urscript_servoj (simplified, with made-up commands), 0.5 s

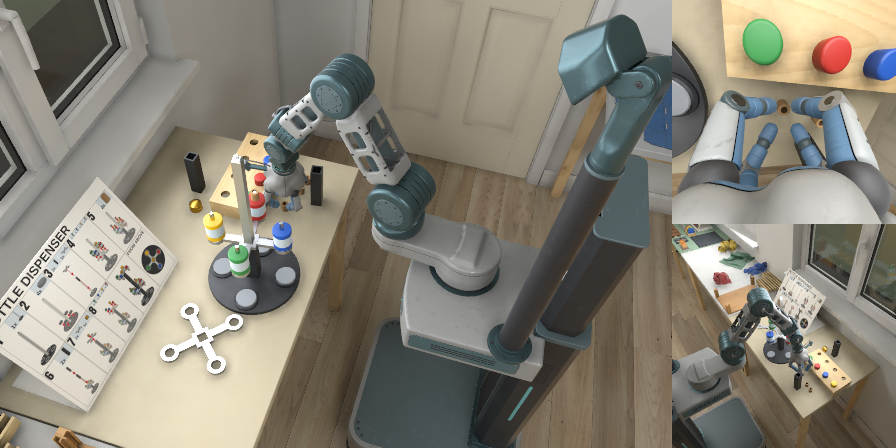R joints 5 10 28 126 9 17 108, 550 -158 55, 10 -18 -98, -60 -79 8, 34, tips 0 -26 157, 26 0 158, 0 27 157, -26 0 157. Torso joints 583. Base. Camera 136 819 1281, 16 -60 -78, -96 -29 2
servoj([0.0956, 0.1791, 0.4821, 2.2015, 0.1504, 0.3042, 1.8808])
rq_move(201)
set_thumb([0.000, -0.026, 0.157])
set_index([0.026, 0.000, 0.158])
set_middle([0.000, 0.027, 0.157])
set_ring([-0.026, 0.000, 0.157])
set_torso([0.583])
set_base([0.000, 0.000, 0.0000])

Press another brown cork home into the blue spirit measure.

servoj([0.0979, 0.1818, 0.5897, 2.1796, 0.1487, 0.2114, 1.8891])
rq_move(238)
set_thumb([0.000, -0.013, 0.157])
set_index([0.014, 0.000, 0.158])
set_middle([0.000, 0.016, 0.157])
set_ring([-0.014, 0.000, 0.157])
set_base([0.000, 0.000, 0.0005])
